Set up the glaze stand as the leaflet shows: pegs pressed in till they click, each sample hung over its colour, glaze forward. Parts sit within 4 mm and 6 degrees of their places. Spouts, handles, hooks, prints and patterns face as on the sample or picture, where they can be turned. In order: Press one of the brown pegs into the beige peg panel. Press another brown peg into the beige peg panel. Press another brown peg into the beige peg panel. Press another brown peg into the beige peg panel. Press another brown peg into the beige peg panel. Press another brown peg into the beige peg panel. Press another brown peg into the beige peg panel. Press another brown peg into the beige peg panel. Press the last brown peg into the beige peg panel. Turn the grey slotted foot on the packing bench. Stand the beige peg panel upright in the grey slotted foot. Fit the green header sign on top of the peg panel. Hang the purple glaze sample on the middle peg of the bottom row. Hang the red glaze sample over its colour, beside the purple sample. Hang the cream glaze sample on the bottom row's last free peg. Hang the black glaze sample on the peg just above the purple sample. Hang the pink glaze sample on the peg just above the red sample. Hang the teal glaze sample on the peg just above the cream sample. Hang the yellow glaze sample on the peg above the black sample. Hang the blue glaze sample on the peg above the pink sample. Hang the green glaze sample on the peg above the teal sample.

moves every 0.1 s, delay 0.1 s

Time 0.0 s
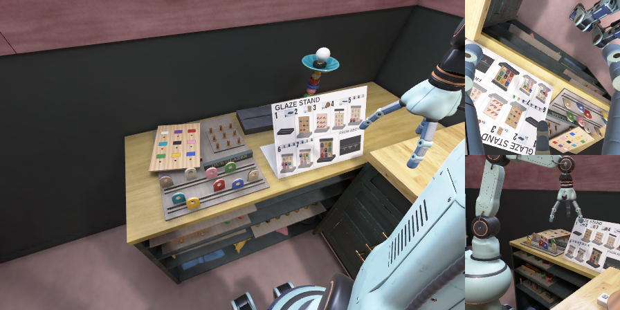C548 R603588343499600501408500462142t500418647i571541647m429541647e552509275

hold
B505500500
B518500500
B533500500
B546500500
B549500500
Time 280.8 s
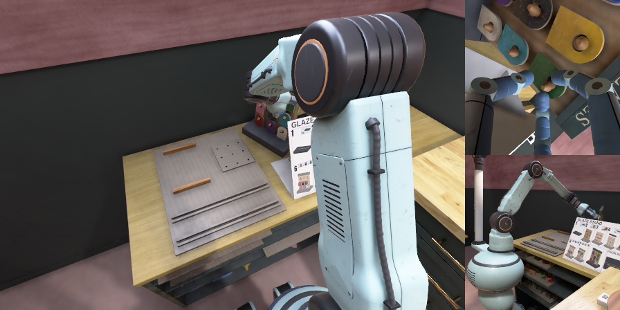C548 R549612413553562557542422545025t500479646i518510647m482510647e532526307

R492518491
R497535498
R500543501
R501540501
R504525504
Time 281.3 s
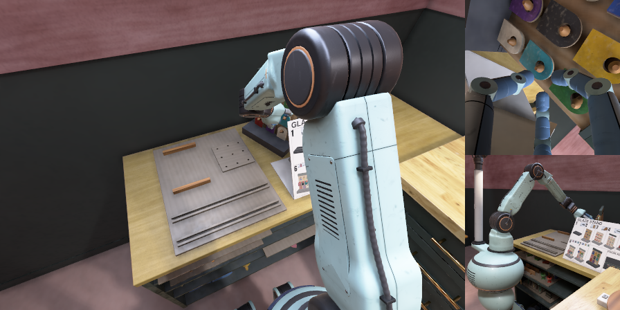C548 R546625410554562557542421545025t500479646i518510647m482510647e530530310

R507507508
R508500509
R507500507
R505500505
R504499504
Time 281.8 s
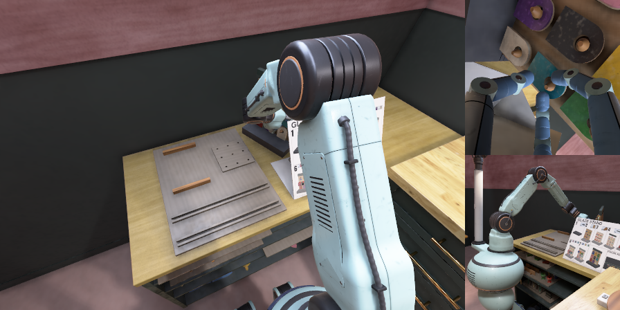C548 R549631413554562557542422545025t500479646i518510647m482510647e530534315

hold
hold
hold
R498500499
R496500496
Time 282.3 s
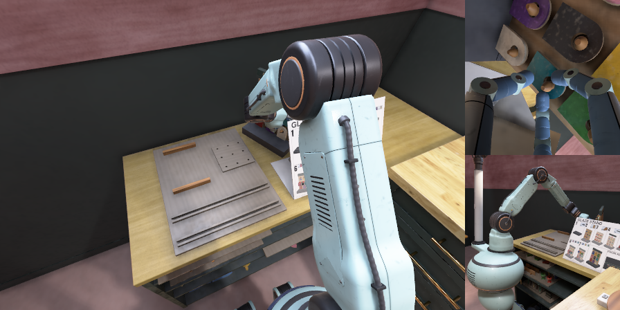C548 R550631414554562557542422545025t500479646i518510647m482510647e531534316

R492500490
R488503487
R491518491
R497535497
R500543501
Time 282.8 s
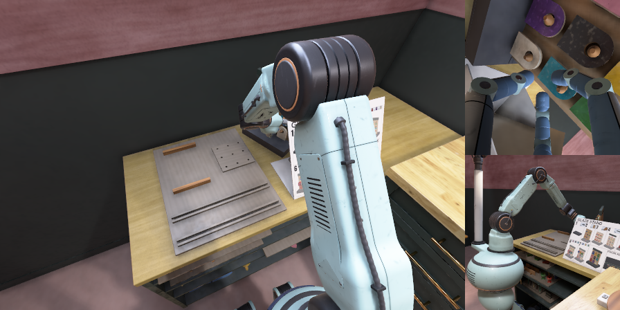C548 R546634410554562558542421545025t500479646i518510647m482510647e529534315

R501540502
R505524505
R509508508
R509500508
R506499506
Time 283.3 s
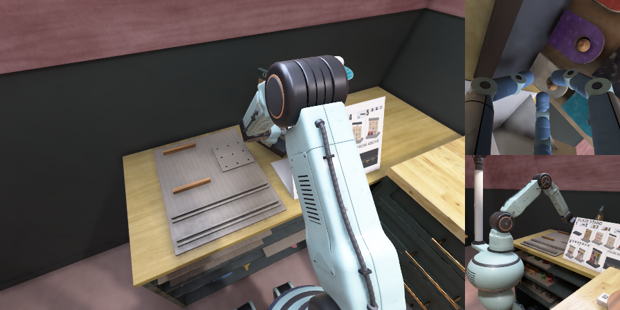C548 R549650413554562557542421545025t500479646i518510647m482510647e528544323

R503500504
R502500502
R501500501
hold
hold
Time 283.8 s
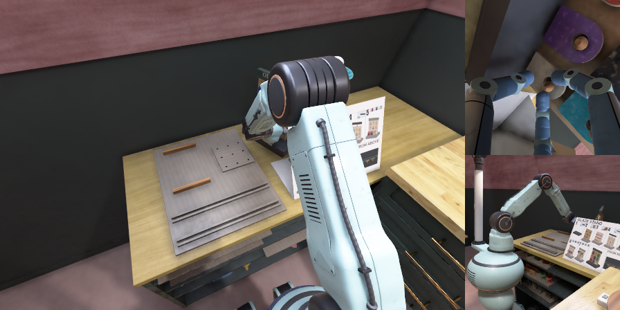C548 R550650414554562557542421545025t500479646i518510647m482510647e529545324

hold
R499500499
R498500497
R493500492
R486500489
R480500501
R476500517
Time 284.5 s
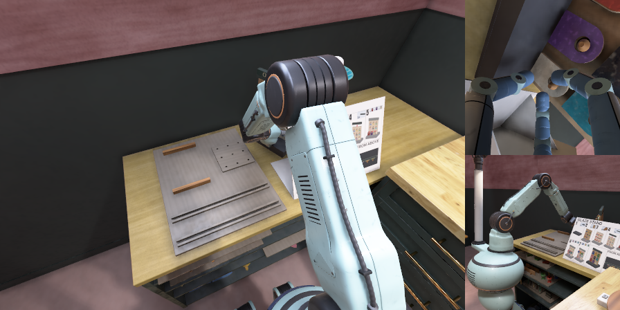C548 R547650411553562557542421545025t500479646i518510647m482510647e527544323

R474501524
R475500525
R489500519
R503500514
R509499510
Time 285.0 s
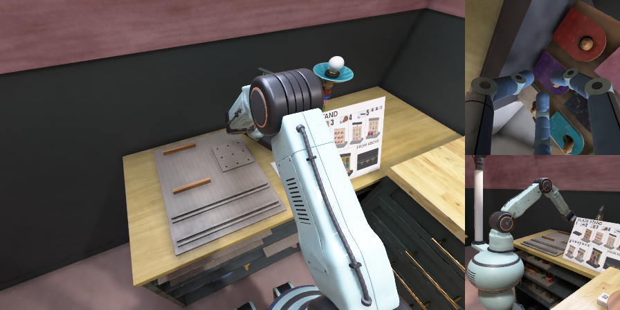C548 R536650421554562557542422545025t500479646i518510647m482510647e522551326

R507499506
R504500503
R501500502
R501500502
hold
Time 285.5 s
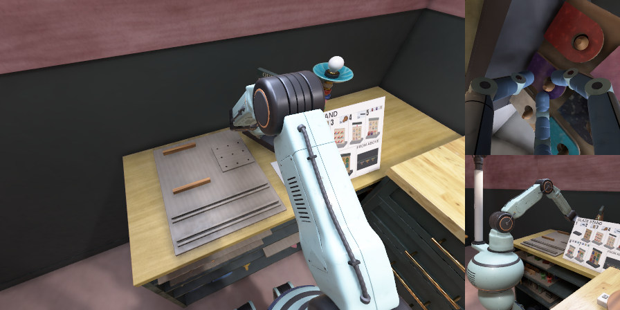C548 R538650425554562557542422545025t500479646i518510647m482510647e524553328

hold
hold
R499500499
R497500497
R492500491
R486500488
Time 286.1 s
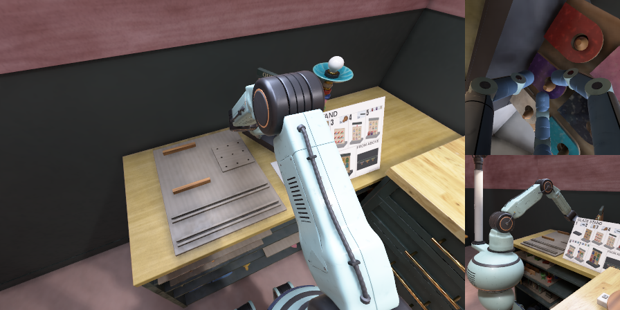C548 R538650424554562557542422545025t500479646i518510647m482510647e523552327

R480501501
R475501517
R474501524
R476500524
R488499518
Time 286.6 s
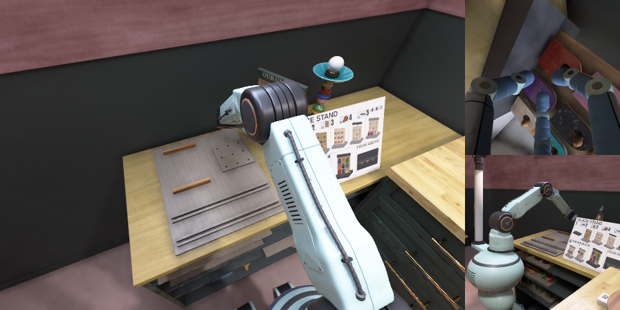C548 R526650429554562557542422545025t500479646i518510647m482510647e518557328

R502499513
R509499510
R508500507
R504501504499499499500
R502500503498500497500
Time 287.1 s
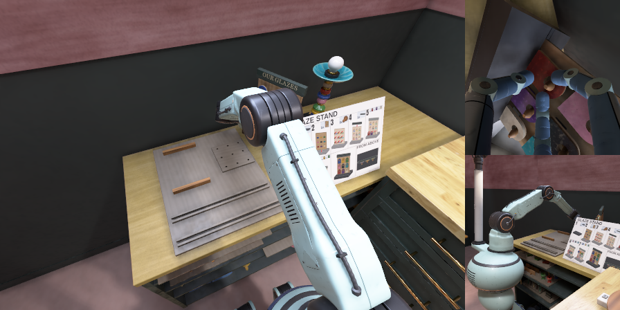C548 R526650435553562557542422546025t500479646i518510647m482510647e518563331

R501500502498500497500
R500500501498500498500
hold
hold
R499500499
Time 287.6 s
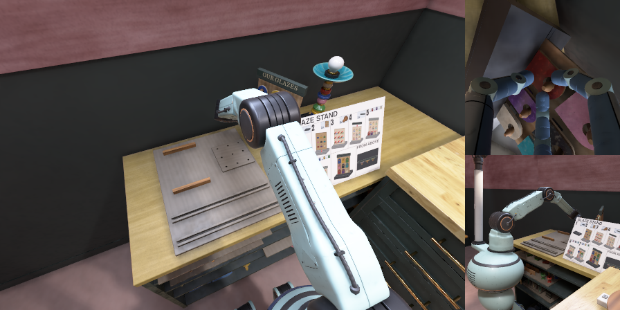C548 R527650436556562555539422548025t500479646i518510647m482510647e518566332

R497500497
R492500491502500502500
R488498486504500504500
R491482489
R497466496
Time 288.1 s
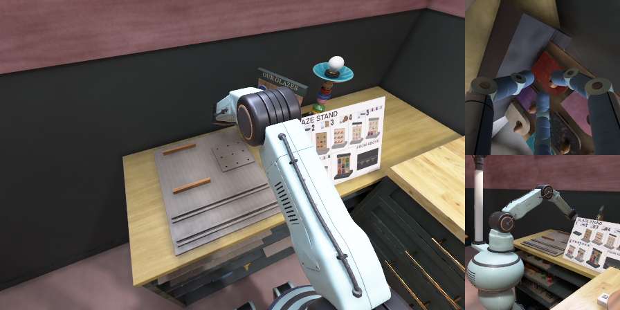C548 R523649432554562557542421546025t500479646i518510647m482510647e517562330

R500457500
R501461501
R504474504500500500500
R508491508
R508500510
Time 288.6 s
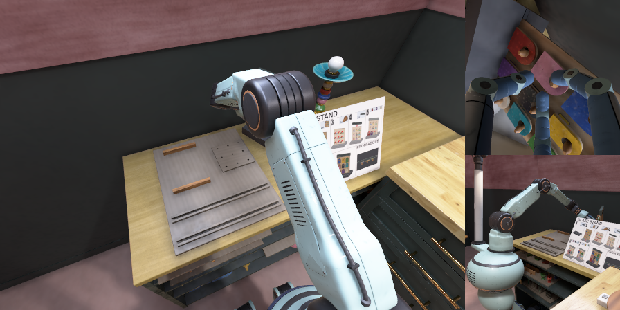C548 R524631433553562558542422545025t500479646i518510647m482510647e518551325

R507501508
R504500505499500499500
R503500503497500497500
R501500502497500497500
R500500502498500497500
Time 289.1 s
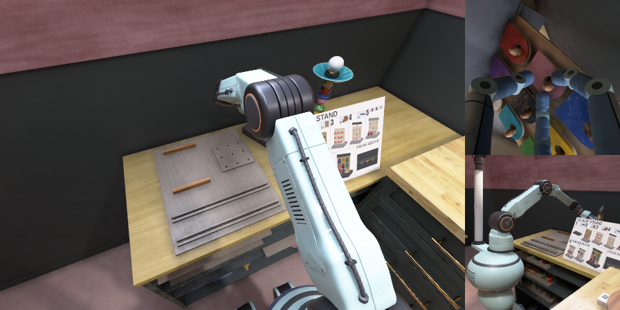C548 R527631436555562556540422548025t500479646i518510647m482510647e520554327

R500500501
hold
hold
hold
R499500498
R496500496
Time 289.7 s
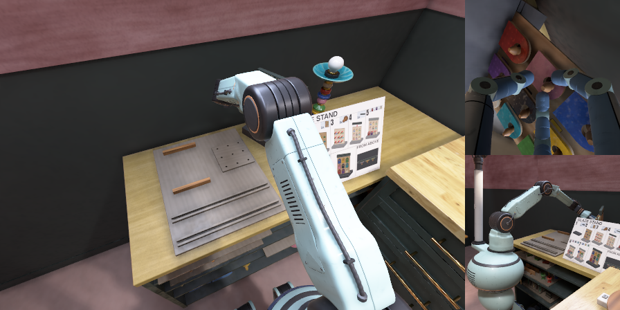C548 R527631436556562555538422549025t500479646i518510647m482510647e519556328

R491500490502500503500
R488497486504500505500
R491482490
R497466496501500501500
R500458499
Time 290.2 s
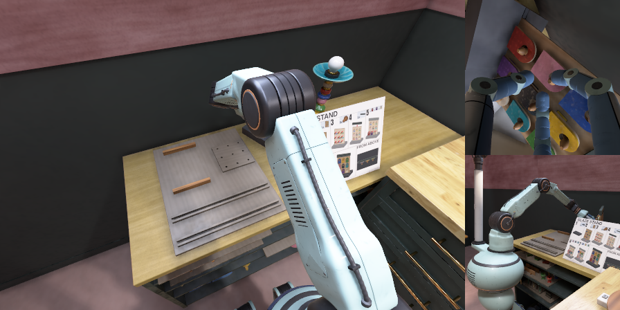C548 R523628431553562558542421546025t500479646i518510647m482510647e518550324

R501460500
R504474505
R508492509
R508500510
R507500508
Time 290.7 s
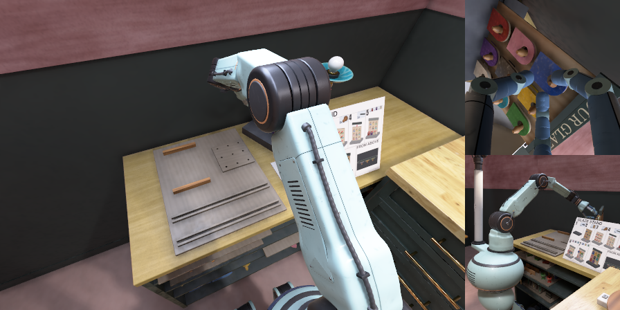C548 R524612433553562558542422546025t500479646i518510647m482510647e521544321

R505500505
R503500503
R502500502
hold
hold
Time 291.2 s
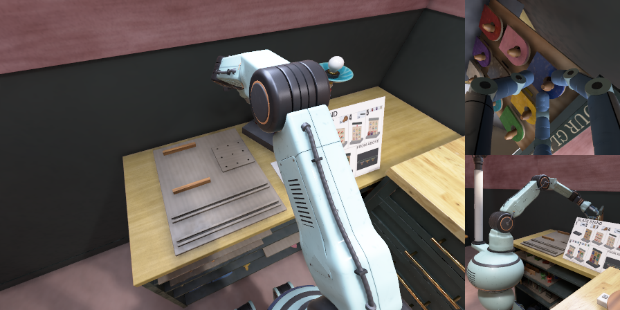C548 R527612436553562558542422546025t500479646i518510647m483510647e521546322

hold
R498500499
R496500496
R491500490
R489500485
